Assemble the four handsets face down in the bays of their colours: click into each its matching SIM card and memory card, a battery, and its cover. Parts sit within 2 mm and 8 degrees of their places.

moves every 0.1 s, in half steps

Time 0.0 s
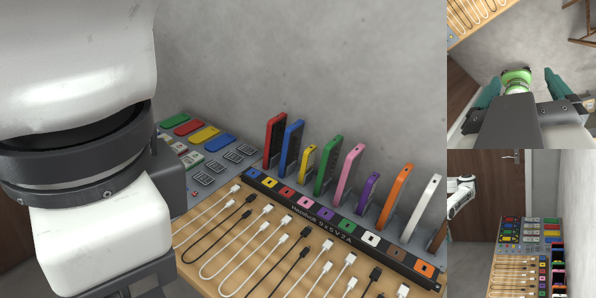C535 R487555284500600500552500414094e444514352

hold
B502499501
B506498504
B511497509
B516495513
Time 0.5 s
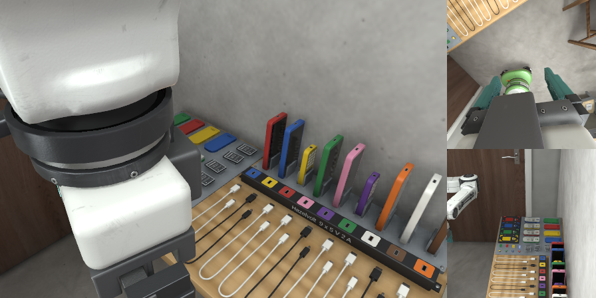C535 R489554288500600500553500415094e445514355

B521493516
B525491520
B529490523
B532490525
R500500500 B535489527
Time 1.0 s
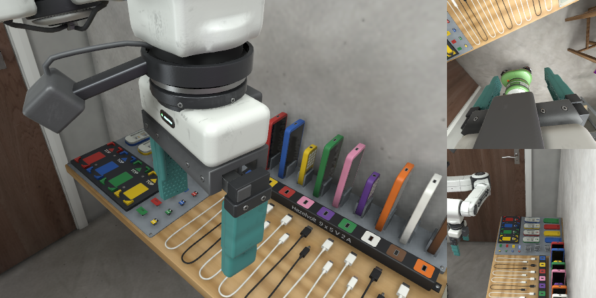C535 R499554305500600500559500420094e450514368

B536488529
B536488529
B536489528
B535489527
B533490526
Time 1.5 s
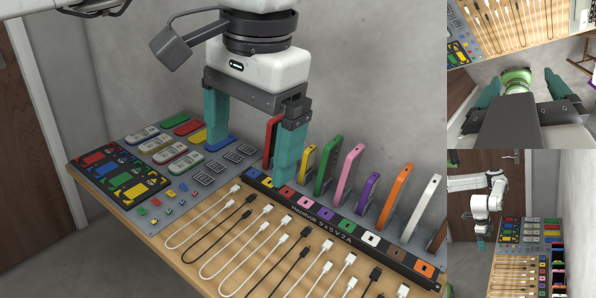C535 R512555332500600500569500427094e455514388

B530490524
B526491520
B522493517
B517495514
B512496510
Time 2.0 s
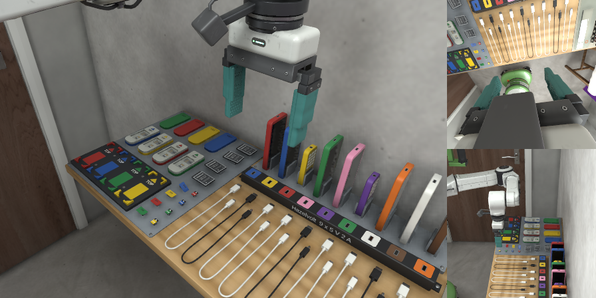C535 R517555349500600500573500432094e457514402

B507497505
hold
hold
hold
hold
E499501
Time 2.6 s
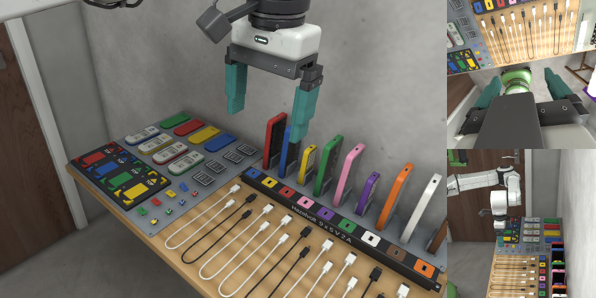C535 R518555350500600500574500432094e458514403

E483513
E455535
E423560
E402577
E401577
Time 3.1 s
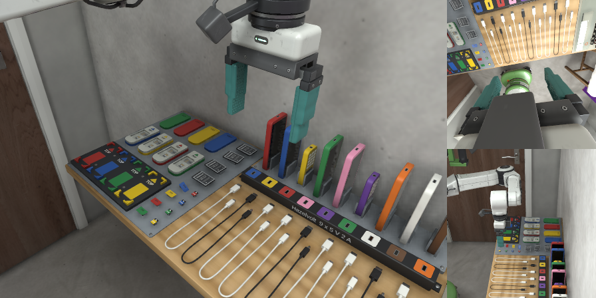C535 R518555350500600500574500432094e458514403

E422561
hold
hold
hold
hold
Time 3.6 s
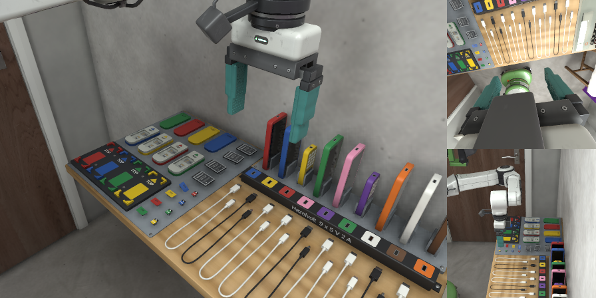C535 R518555350500600500574500432094e458514403

hold
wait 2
R489510508500500500461e480488508
R476524518e463482514
R459538532e443506522
R446550539e429528522
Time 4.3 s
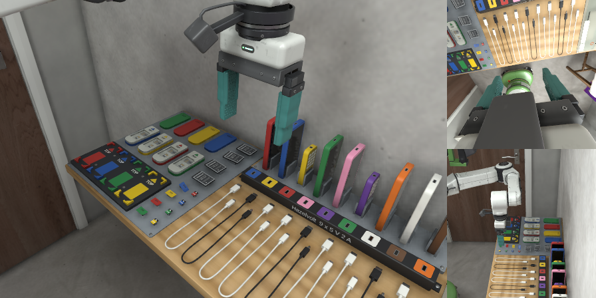C535 R513559354500600500574500432082e451513406

R439560546e418540522
R436562549e408538520
R436560549
R436562549
R439560546
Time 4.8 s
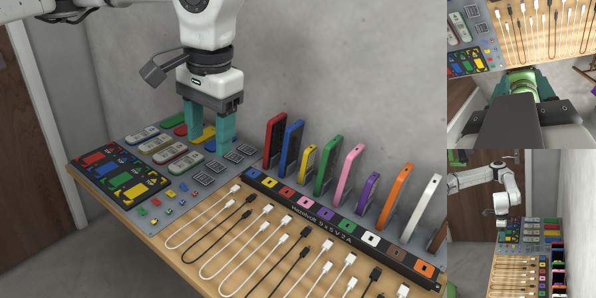C535 R499574365500600500574500432055e427524410

R443554542
R452544536
R462536529
R471526522
R480518514
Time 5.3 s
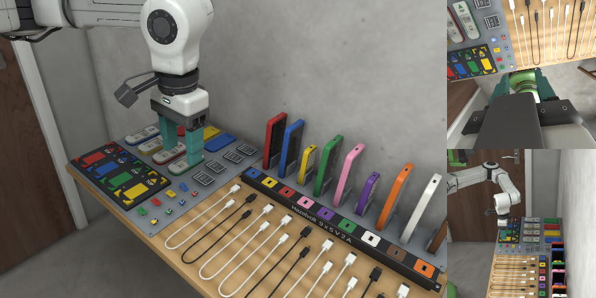C535 R486586375500600500574500432055e410531409

R490510507e487498498
hold
hold
hold
R500502500
R500512500e500512500
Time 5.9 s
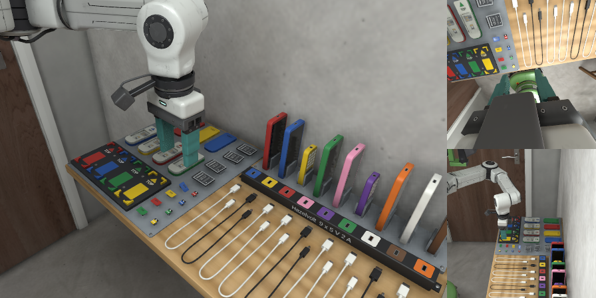C535 R484588376500600500574500432055e408531409

R500522500e500524500
R501520499e501522501
R501508499
hold
hold
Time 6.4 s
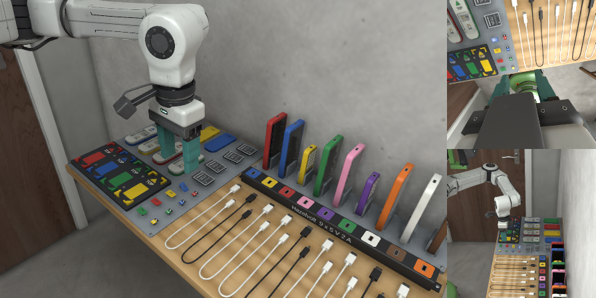C535 R484592376500600500574500432055e408534409

hold
hold
R497510514
R497520531
R497532554
R495542569
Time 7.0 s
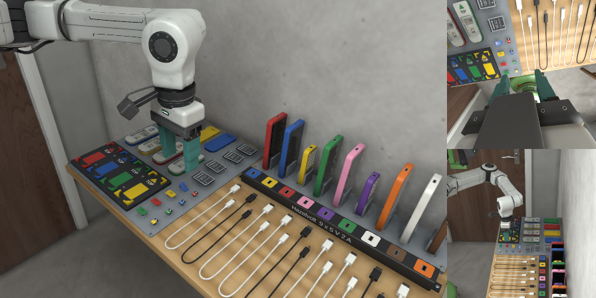C535 R484596382500600500574500432055e405536408

R494550579
R494552582
R494552585
R494552585e490510496
R494552585
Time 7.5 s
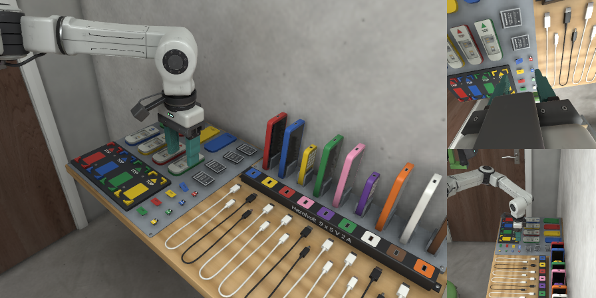C535 R482610404500600499574500432055e400541406

R495552583
R495550578
R494548571
R495544555
R498540541
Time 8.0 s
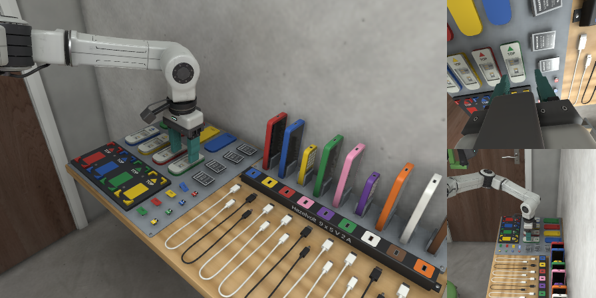C535 R481623423500600499574500432055e402547405

R500532525
R500524511
R499512504
hold
R500500500
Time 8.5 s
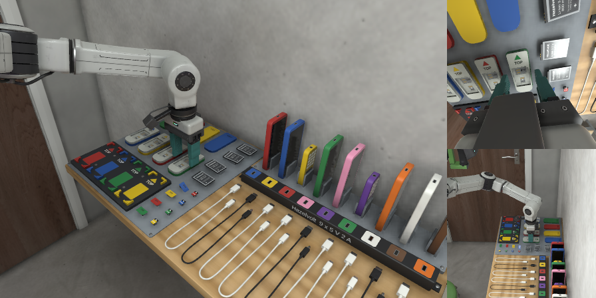C535 R480628427500600500574500432055e404549404

hold
hold
R501506499
R500514500
R500522500
R500524500e504506499
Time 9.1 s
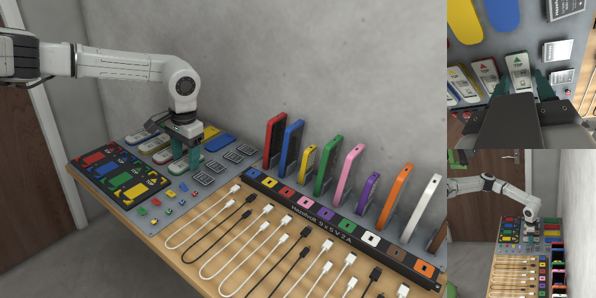C535 R481632427500600500574500432055e404551404

R501518499
R500512500
hold
hold
R497504500500500500485
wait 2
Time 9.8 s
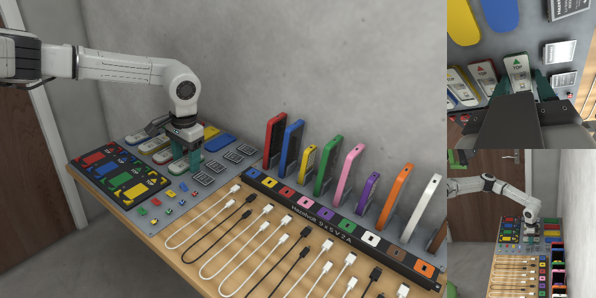C535 R481634427500600500574500432053e405552404

hold
hold
hold
R501496499
R501478499
R494460497
